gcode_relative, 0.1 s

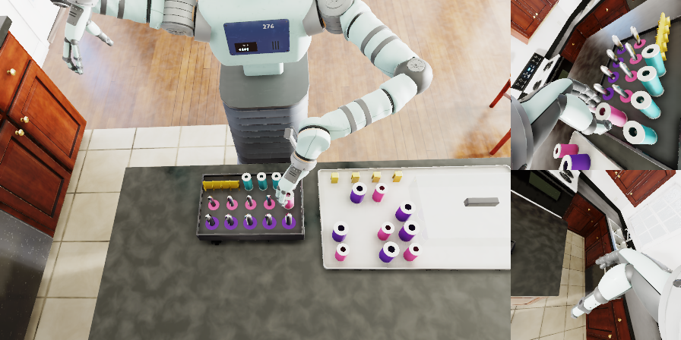R 328 -357 466, 0 0 -100, 83 -56 0, 81, tips 13 -10 103, 18 89 104, 3 90 105. L 526 75 117, 0 0 -100, -80 59 0, 38, tips 13 -14 104, 18 -65 105, 3 -65 105. Base. Camera 952 82 1046, -47 -9 -88, -2 100 -10

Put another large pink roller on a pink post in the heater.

T1 G91 G1 X0.1 Y-0.5 Z-0.2
T2 G91 G1 X-1.6 Y14.3 Z6.5 A0.0 B0.0 C0.0 S41.1
